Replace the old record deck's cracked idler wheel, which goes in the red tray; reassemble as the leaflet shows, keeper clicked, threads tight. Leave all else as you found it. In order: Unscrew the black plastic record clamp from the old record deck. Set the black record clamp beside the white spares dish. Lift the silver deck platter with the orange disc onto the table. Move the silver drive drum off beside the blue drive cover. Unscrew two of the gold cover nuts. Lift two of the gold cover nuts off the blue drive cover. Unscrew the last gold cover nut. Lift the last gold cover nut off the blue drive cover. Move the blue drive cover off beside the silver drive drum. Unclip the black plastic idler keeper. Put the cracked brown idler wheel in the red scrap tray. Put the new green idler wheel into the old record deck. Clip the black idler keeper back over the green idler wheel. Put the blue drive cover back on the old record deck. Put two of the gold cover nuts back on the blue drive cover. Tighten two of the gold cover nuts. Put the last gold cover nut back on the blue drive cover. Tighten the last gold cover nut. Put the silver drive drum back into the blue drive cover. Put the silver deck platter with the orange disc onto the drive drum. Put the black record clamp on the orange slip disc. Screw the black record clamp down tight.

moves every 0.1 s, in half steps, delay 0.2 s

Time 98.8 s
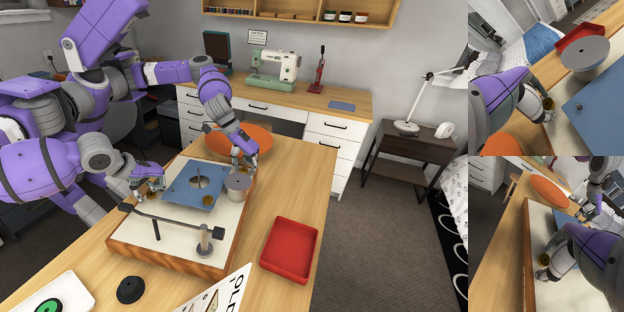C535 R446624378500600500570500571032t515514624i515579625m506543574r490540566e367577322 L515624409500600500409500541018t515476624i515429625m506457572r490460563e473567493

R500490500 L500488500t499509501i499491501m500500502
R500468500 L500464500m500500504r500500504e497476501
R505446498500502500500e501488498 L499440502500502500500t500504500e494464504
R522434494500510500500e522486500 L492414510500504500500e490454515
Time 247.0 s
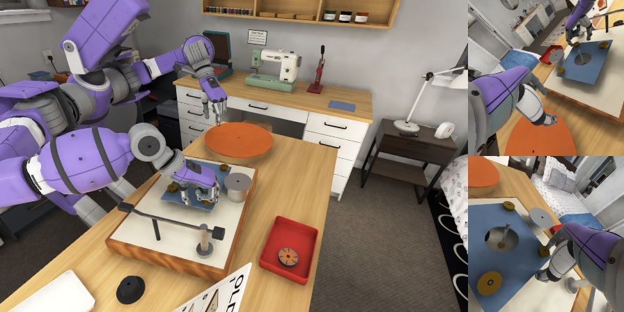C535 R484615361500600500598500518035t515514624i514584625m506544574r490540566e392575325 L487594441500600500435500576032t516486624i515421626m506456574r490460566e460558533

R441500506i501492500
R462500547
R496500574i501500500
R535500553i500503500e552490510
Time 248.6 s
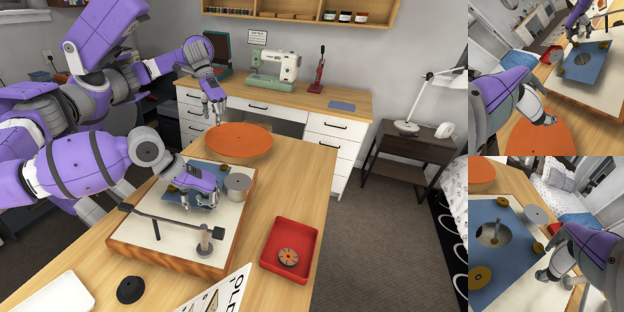C535 R487615361500600500598500518032t515514624i515577625m506544574r490540566e396575326 L487594441500600500435500576032t516486624i515421626m506456574r490460566e460559533

R505498515501466498500
R500498500500452500500
R498504499500446500500
R500500500501462498500
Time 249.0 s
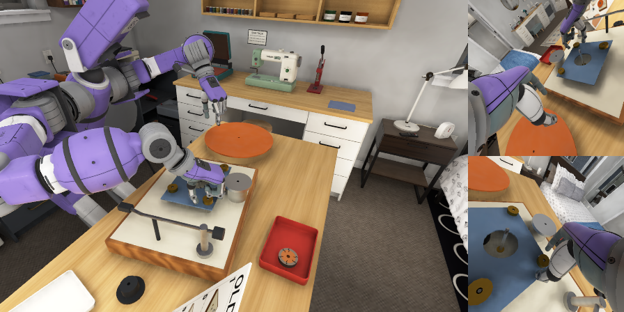C535 R489615365500600500592500539032t515514624i515579625m506544574r490540566e399575327 L486594441500600500435500576032t516486624i515421626m506456574r490460566e460558533

hold
R500498500
hold
R500500500500498500500
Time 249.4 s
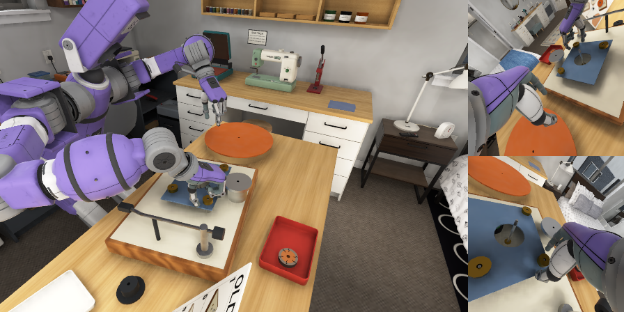C535 R489615365500600500584499554032t515514624i515579625m506544574r490540566e400576328 L487594441500600500435500576032t516486624i515421626m506456574r490460566e460558533

R500500500500486500500
R500500500500474500500
R500500500500480500500
hold
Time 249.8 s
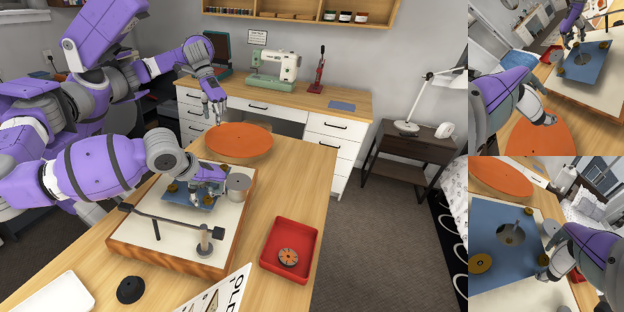C535 R489615366501600500578499562032t515514624i515579625m506544574r490540566e401577328 L487594441500600500435500576032t516486624i515421626m506456574r490460566e460558533

hold
hold
Rt500505500i500495500
hold
Rt500505500i500494500
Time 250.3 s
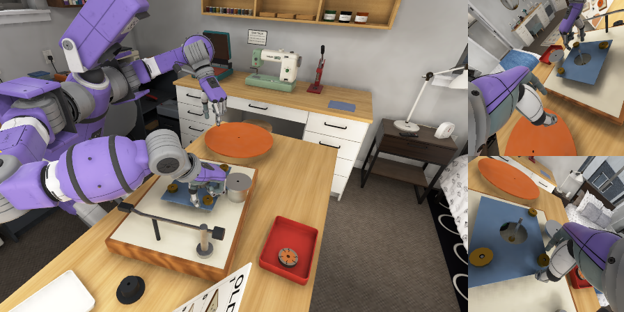C535 R489615365500600500576499565031t515515624i515578625m506544574r490540566e402577328 L487594441500600500435500576032t516486624i515421626m506456574r490460566e460558533

Rt500504500i500494500
Rt500504500i500494500
Rt500504500i500494500
Rt500504500i500494500
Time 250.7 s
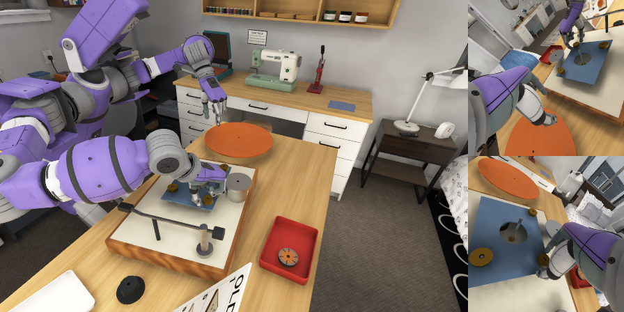C535 R489615365500600500576499565021t515521624i515571626m506544574r490540566e402577328 L487594441500600500435500576032t516486624i515421626m506456574r490460566e460558533

Rt500504500i500494500
Rt500504500i501494500
Rt500505500i500499500
Rt500507499i501491498
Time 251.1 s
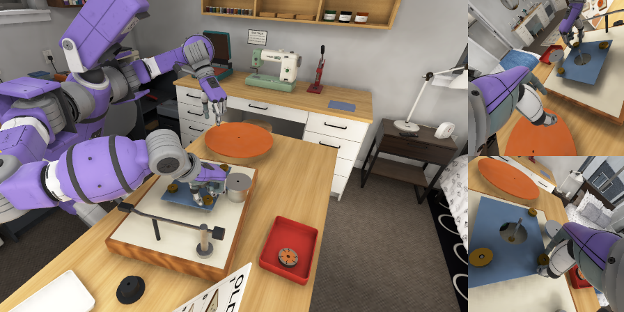C535 R489615365500600500576499565015t515525625i515566626m506544574r490540566e402577328 L487594441500600500435500576032t516486624i515421626m506456574r490460566e460558533

Rt501514496i502484495m500500497r500500497
Rt502520494i504478492
Rm500500497r500500497
R500500500500508500500t502521494i503478492m500500497r500500497
R500500500500520500500t503521494m500500497
R500500500500532500500t502515496i501484495m500500497r500500497
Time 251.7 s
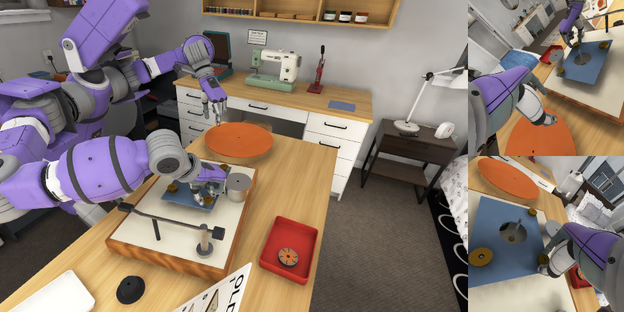C535 R489615365500600500578499563012t514526624i516563626m506544570r490540562e401577328 L487594441500600500435500576032t516486624i515421626m506456574r490460566e460558533

R501500498500536500500t503510498i502489498m500500497r500501497
R501500498500536500500m500500497e487486495
R501500498500536500500t503511498i502488497m500500497r500501498
R501500498500528500500t503514496i501486495m500500497r500501498
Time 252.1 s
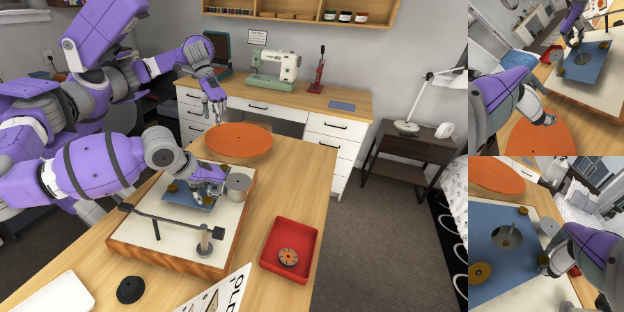C535 R489615366501600500591499542014t514525625i516564626m506544566r490541558e399575327 L487594441500600500435500576032t516486624i515421626m506456574r490460566e460558533

R499502497500520500500t504516496i501484495m500501498
R499502497500514500500t504518495i502483494m500501498r500501499
R499500497499512502500t503520494i503481493r500501499
R500500500499512502500i504480493
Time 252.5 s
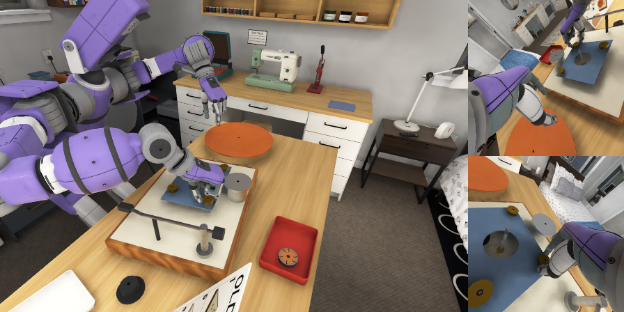C535 R489615365501600500596499527013t515526624i515563626m507545563r490542556e398574327 L487594441500600500435500576032t516486624i515421626m506456574r490460566e460558533

R500500500500512500500t502517496i503481494
R498500499500516500500t502512497i502488496
R498500499500526500500t502510498i500490497
R500500500500532500500i501488497
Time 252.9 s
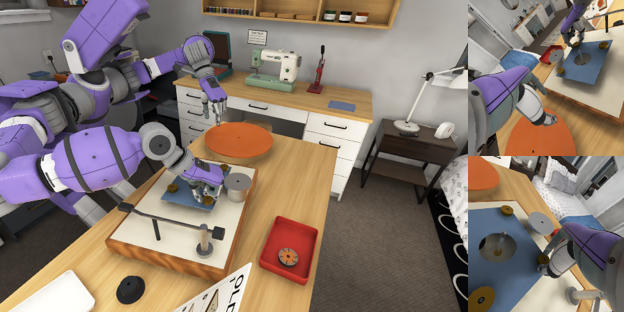C535 R489615365500600500599500517013t515527624i516563626m507545563r490543556e398574327 L487594441500600500435500576032t516486624i515421626m506456574r490460566e460558533

R500500500500534500500t504512497i502486496
R500500500500536500500t504509498i502489497
R500500500500536500500t504511498i502489497
R499500502499536502500t504513497i501487496e517492507
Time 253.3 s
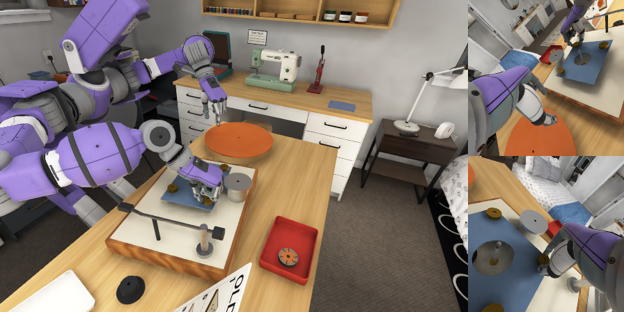C535 R489615365500600500600500492013t514526624i516563626m507545562r490543556e400574328 L487594441500600500435500576032t516486624i515421626m506456574r490460566e460558533

R500500500499536502500t505515496i502485495
R500500500498530499500t505517495i502483494
R498500499498520499500t506519495i503481494
R498500499500514500500t507521494i503480493
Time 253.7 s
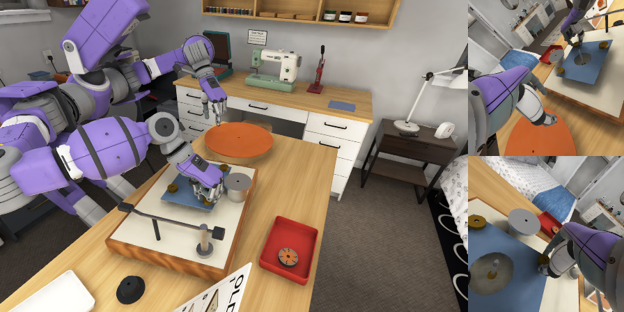C535 R489615365500600500595500468012t513526624i516563626m507545562r490543556e404572329 L487594441500600500435500576032t516486624i515421626m506456574r490460566e460558533

R500500500500514500500
R500500500500514500500i502479492
R500500500500496500500t508521494
hold
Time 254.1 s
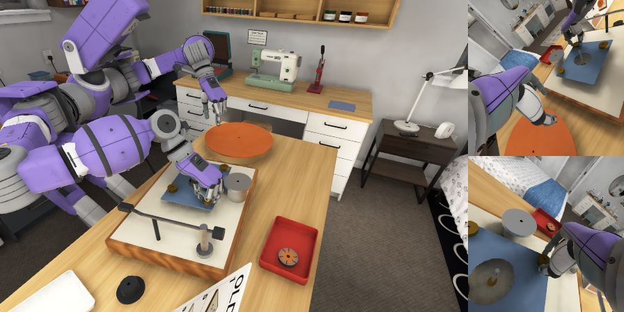C535 R489615365501600500591499458012t513527624i518563626m507545562r490543556e405572330 L487594441500600500435500576032t516486624i515421626m506456574r490460566e460558533

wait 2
Rt509521494i502480493
Rt506513497i501488496
Rt501502500i500498500
Rt500499500i500501500
Rt500499500i500501500
Rt500498500i500501500
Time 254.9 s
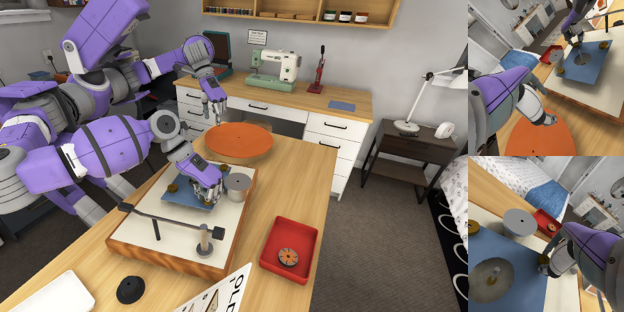C535 R489615365501600500593499462014t513526624i517564626m507545562r490543555e404573330 L487594441500600500435500576032t516486624i515421626m506456574r490460566e460558533

Rt500498500i500502500
Rt501493500i500509499m500499503r500499503
Rt501489500i499514499m500499506r500499505
Rt502491500r500499505
Rt501496500i499506500m500500506r500499506
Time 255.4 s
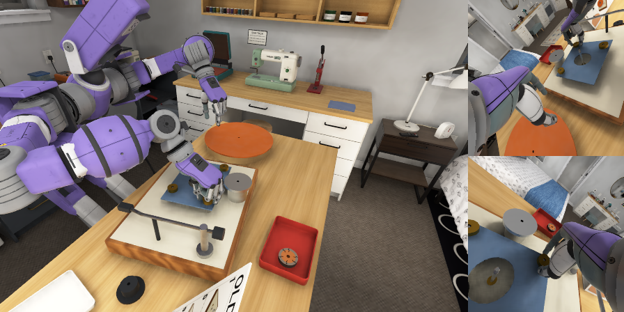C535 R489615365501600500593499462022t514520625i517570626m507544564r490542557e405573330 L487594441500600500435500576032t516486624i515421626m506456574r490460566e460558533

Ri499502500m500500506r500499505
Rr500499504
R500498500
Rm500500501
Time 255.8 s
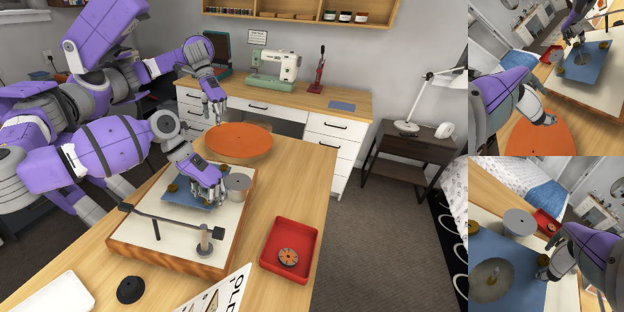C535 R489615365501600500593499462032t515514624i515579625m507544572r490541564e405573330 L487594441500600500435500576032t516486624i515421626m506456574r490460566e460558533

hold
Rr500500501
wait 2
R500476500t500496500i500504500
R502452501500498500500t500490500i500510500
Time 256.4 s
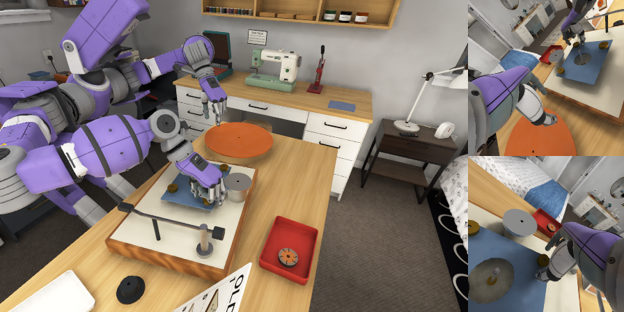C535 R489615365501600500593499462032t515514625i515580625m507544574r490541566e405572330 L487594441500600500435500576032t516486624i515421626m506456574r490460566e460558533

R511442509500490500500t500485500i500515500
R524446521500480500500t501485500i500515500
R539466531499468502500
R549488539500460500500t500495500e533494520
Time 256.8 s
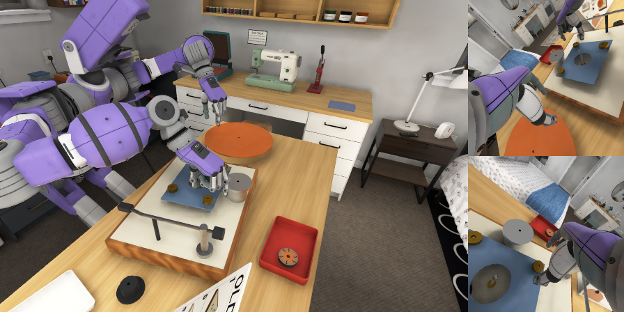C535 R492604367501600500595499469055t515500625i515595626m507544574r490541566e407569331 L486594441500600500435500576032t516486624i515421626m506456574r490460566e460558533

R559504547500452500500e542500525
R562508549500450500500e548504530
R554508543500456500500
R541506532501468498500
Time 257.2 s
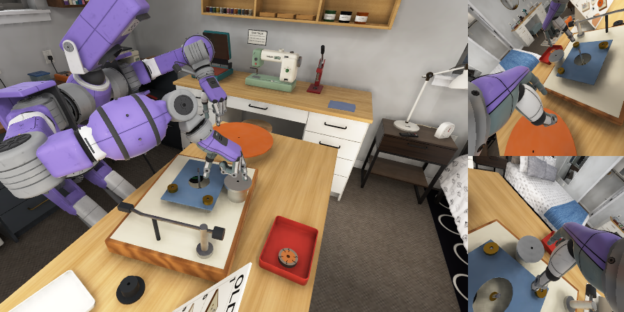C535 R504603377499600500600501502062t515495625i515599625m507544574r490541566e416568337 L487594441500600500435500576032t516486624i515421626m506456574r490460566e460558533

R521504517501482498500
hold
R500500500
hold
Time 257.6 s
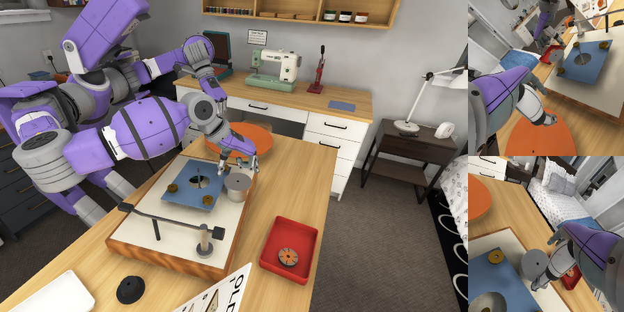C535 R509604381500600500598500518062t515495625i515599625m507544574r490541566e421569340 L487594441500600500435500576032t516486624i515421626m506456574r490460566e460558533

R500502500
R500514500
R501528498
R501534498
R500532500
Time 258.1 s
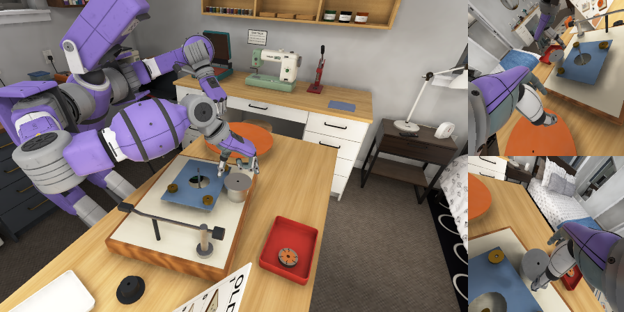C535 R509607381500600500598500518062t515495625i515599625m507544574r490541566e421571340 L487594441500600500435500576032t516486624i515421626m506456574r490460566e460558533

R499528502
R500520500
R500510500
R500504500
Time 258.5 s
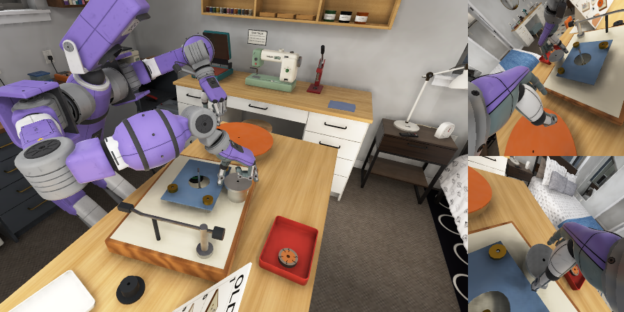C535 R509613381500600500598500518062t515495625i515599625m507544574r490541566e420574340 L487594441500600500435500576032t516486624i515421626m506456574r490460566e460558533

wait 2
Rt500501500i500497500
Rt500504500i500495500
hold
Rt500503500i500496500
Rt500503500i500496500
Rt500503500i500496500
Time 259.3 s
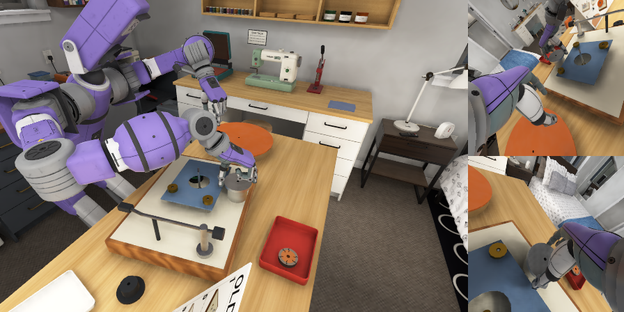C535 R509613381500600500598500518052t515500625i515591625m507544574r490541566e420574340 L487594441500600500435500576032t516486624i515421626m506456574r490460566e460558533

Ri500499500
Rt500503500i500496500
Rt501513501i501485501m500500498r500500497
Rt501524500i501475499m500500497
Rt501526499i501473498m500500497r500500497
Rt501527499m500500497r500500497
Ri502473498m500500497
R500498500m500500497r500500497
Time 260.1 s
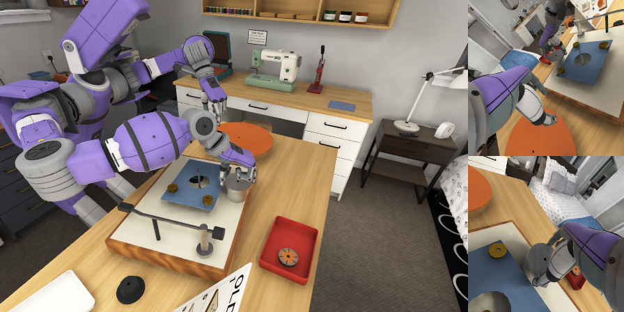C535 R509613381500600500598500518050t515502625i515589626m507544570r490541563e420574340 L487594441500600500435500576032t516486624i515421626m506456574r490460566e460558533

R500490500m500500497r500501497
R500464500
R498434499m500500497r500501497e502466505 Le499500502
R492410503e500456504
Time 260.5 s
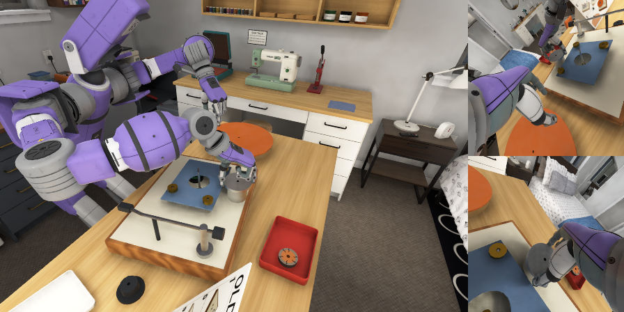C535 R509611381500600500598500518050t515502625i515589626m507544567r490541559e421573340 L487594441500600500435500576032t516486624i515421626m506456574r490460566e460558533

R481406505e495456502 Le500500500
R457420511m500501498r500501499e480462492
R430448513
R409472517
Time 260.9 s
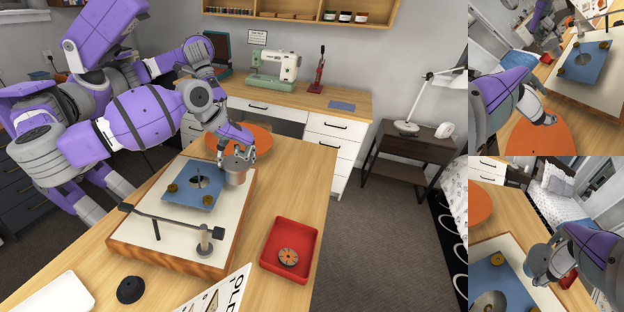C535 R505593382500600500598500518050t515502625i515589626m507544564r490542557e419564340 L487594441500600500435500576032t516486624i515421626m506456574r490460566e460558533

R401486520
R411496518
R429498515e461494480
R460498508
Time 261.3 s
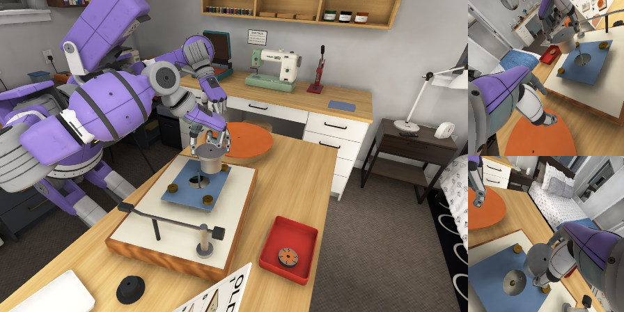C535 R485590386501600500598499518050t515502625i515589626m507545563r490543556e408564333 L487594441500600500435500576032t516486624i515421626m506456574r490460566e460559533

hold
hold
R502498501501498503500
R499498502
